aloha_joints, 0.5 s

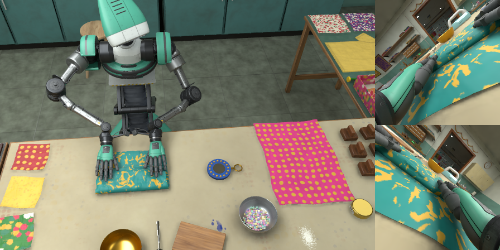R joints 97 34 -106 91 13 -54 96, 700 -100 826, 48 0 -88, 88 0 48, 30, tips 56 104 74, 27 144 96, 5 153 102, -18 145 97, -40 122 85. L joints 55 28 -49 92 -1 -56 55, 698 113 827, 47 0 -88, -88 0 -47, 29, tips 55 -104 74, 27 -144 97, 5 -153 102, -17 -145 97, -40 -123 85. Torso joints 175. Base. Camera 1688 161 2270, -66 8 -75, 10 100 1
[0.955, 0.492, -0.858, 1.609, -0.010, -0.985, 0.960, 0.31, 0.055, -0.104, 0.074, 0.027, -0.144, 0.097, 0.005, -0.153, 0.102, -0.017, -0.145, 0.097, -0.040, -0.123, 0.085, 1.701, 0.596, -1.855, 1.585, 0.220, -0.941, 1.676, 0.31, 0.056, 0.104, 0.074, 0.027, 0.144, 0.096, 0.005, 0.153, 0.102, -0.018, 0.145, 0.097, -0.040, 0.122, 0.085, 0.175, 0.000, 0.000, 0.000]

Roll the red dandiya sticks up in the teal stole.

[1.031, 0.418, -0.860, 1.427, 0.024, -0.910, 0.917, 0.29, 0.056, -0.103, 0.074, 0.027, -0.145, 0.095, 0.005, -0.152, 0.102, -0.017, -0.145, 0.098, -0.040, -0.123, 0.085, 1.706, 0.513, -1.860, 1.402, 0.281, -0.838, 1.636, 0.30, 0.055, 0.104, 0.074, 0.026, 0.143, 0.098, 0.005, 0.153, 0.103, -0.018, 0.145, 0.097, -0.040, 0.123, 0.085, 0.175, 0.000, 0.000, 0.000]
